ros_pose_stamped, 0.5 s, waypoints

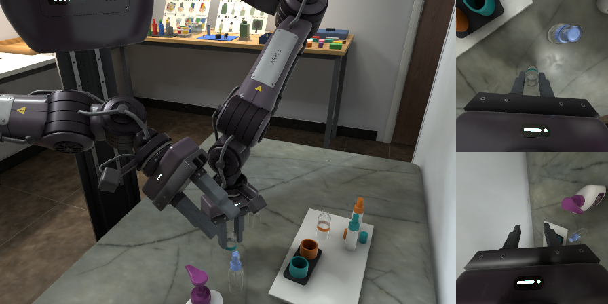R 533 71 239, 70 42 -58, -46 -36 -81, 48. L 396 164 52, 0 0 -100, 2 -100 0, 28. Base. Camera 898 -110 573, -77 42 -47, 48 88 -1
right_pose: {position: {x: 0.5334, y: 0.0712, z: 0.2392}, orientation: {x: -0.790, y: 0.408, z: -0.240, w: 0.390}}
right_gripper: {position: 0.0480}
left_pose: {position: {x: 0.3962, y: 0.1640, z: 0.0519}, orientation: {x: -1.000, y: -0.009, z: -0.001, w: 0.001}}
left_gripper: {position: 0.0280}
base: {forward: 0.0000, left: 0.0000, turn_left: 0.000}

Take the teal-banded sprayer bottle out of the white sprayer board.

right_pose: {position: {x: 0.5329, y: 0.0714, z: 0.2393}, orientation: {x: -0.789, y: 0.409, z: -0.239, w: 0.391}}
left_pose: {position: {x: 0.3964, y: 0.1649, z: 0.0467}, orientation: {x: -1.000, y: -0.009, z: -0.001, w: 0.001}}
left_gripper: {position: 0.0197}
base: {forward: 0.0000, left: 0.0001, turn_left: 0.000}
